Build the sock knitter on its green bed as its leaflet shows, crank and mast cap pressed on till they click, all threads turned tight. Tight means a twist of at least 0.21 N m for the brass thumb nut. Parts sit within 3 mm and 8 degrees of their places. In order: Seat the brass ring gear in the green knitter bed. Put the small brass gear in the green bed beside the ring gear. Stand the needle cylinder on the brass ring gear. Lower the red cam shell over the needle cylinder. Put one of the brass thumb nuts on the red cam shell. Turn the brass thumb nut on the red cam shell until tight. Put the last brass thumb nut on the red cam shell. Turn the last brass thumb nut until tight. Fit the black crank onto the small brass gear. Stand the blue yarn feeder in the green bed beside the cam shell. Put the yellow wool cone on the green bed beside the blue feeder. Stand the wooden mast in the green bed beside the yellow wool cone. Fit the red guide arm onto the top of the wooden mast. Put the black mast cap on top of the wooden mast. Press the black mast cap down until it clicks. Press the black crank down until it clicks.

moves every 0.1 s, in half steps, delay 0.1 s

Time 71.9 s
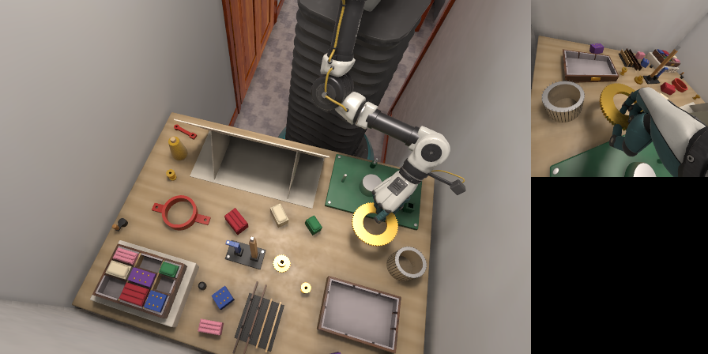C564 R581712323509598481417497444011t517529606i517565610m506545563r490543556l478542550e545675405

R484486565497462507500
R486486567499462506500
R487486571501462506500
R490486575501462504500
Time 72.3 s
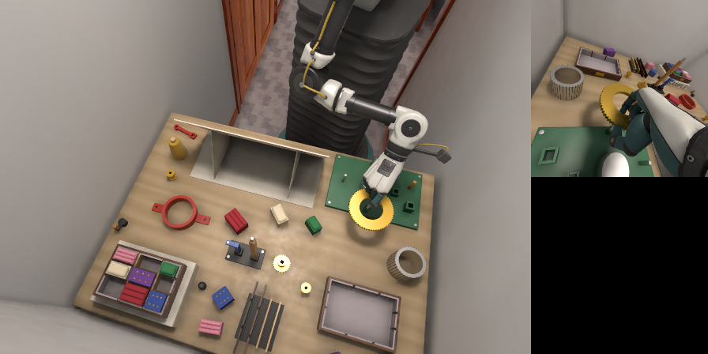C564 R577711336510598483436494424011t517529606i517565610m506545563r490543556l478542550e529674414

R490486577503464504500
R490488580505464503500
R491492582505462503500
R491498582506464501500i507473478
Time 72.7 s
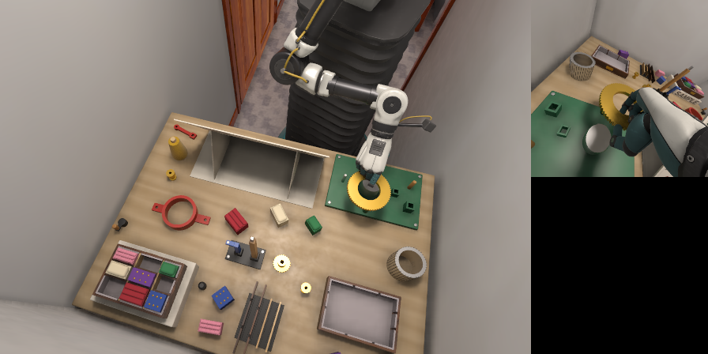C564 R575709353512599489458495409011t517529606i517565610m506545563r490543556l478542550e515671425

R492512576508468501500
R492526566508474501500
R496532539504484499500
R501530516500492500500
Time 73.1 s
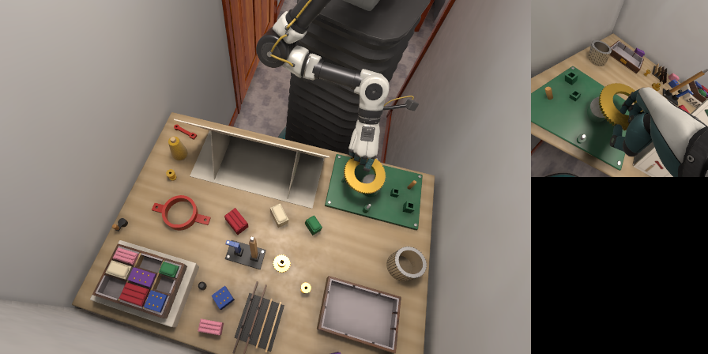C564 R573713367513599498478501402011t516529606i517565610m506545563r490543556l478542550e506666438

R502518502
hold
hold
hold
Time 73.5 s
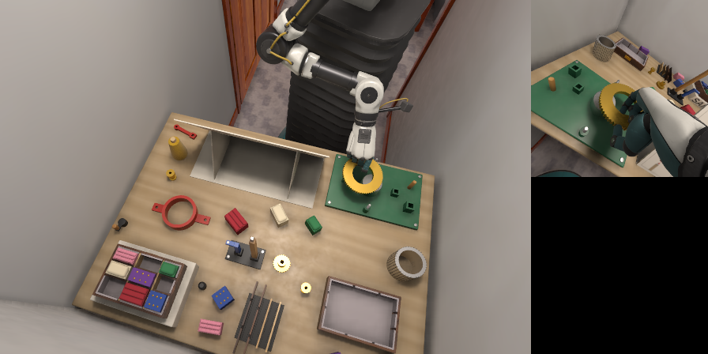C564 R573718368514599498480501402011t516529606i517566610m506545563r490543556l478542550e506666441

hold
hold
R504494499
R506494499
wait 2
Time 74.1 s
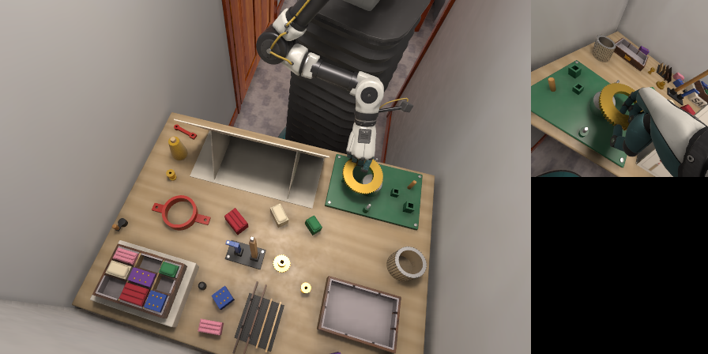C564 R573717368514599498480501402011t516529606i517566610m506545563r490543556l478542550e506666441

hold
R502504500492500499500
R502516500486500500500
R502526502488500502500
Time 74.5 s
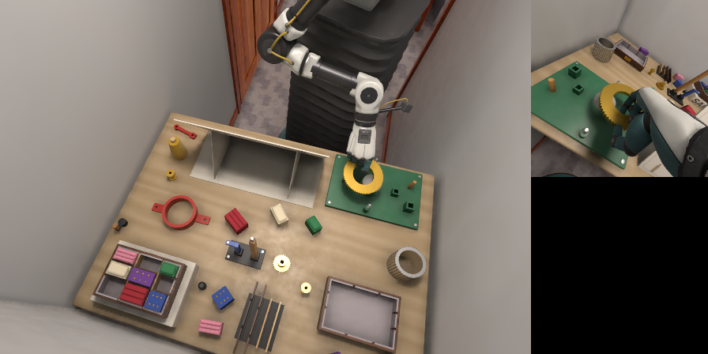C564 R573719368514599495480498402011t516529606i517565610m506545563r490543556l478542550e506667442

R502526502
R502524502t502523489i507473477
R502520502
R502510502
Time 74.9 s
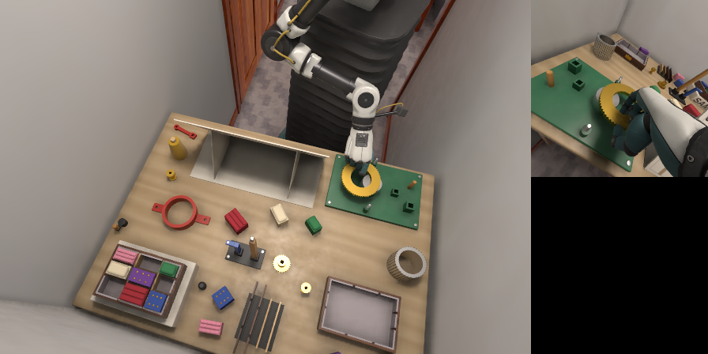C564 R573725368513599492480495402011t516529607i517565610m506545563r490543556l478542550e509668446

hold
hold
R502500500t502518492i505478485
Rt501507498i502492496
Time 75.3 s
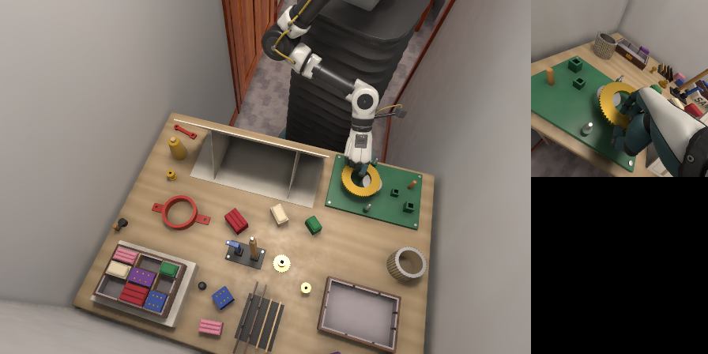C564 R573726368513599492480495402012t516528607i517565609m506545563r490543556l478542550e510669447

R502498500500500500500t500499500i500501500
R502498502t499497500i499504500
Rt499494501i499506500
Rt497489500i498512499m500499505r500498504l500498504
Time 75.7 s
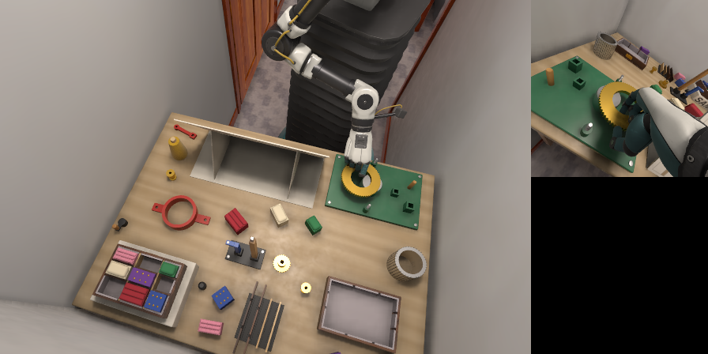C564 R573726368514599492480495402015t516525607i517567609m506545563r490543556l478542550e510669447

Rt500493500i499509499m500498507r500499503l500499503
Rt501497499i499505499m500498508r500498507l501498506
Ri500500499m500500506r500500504l501499502
Rm500501504r500500504l500500502
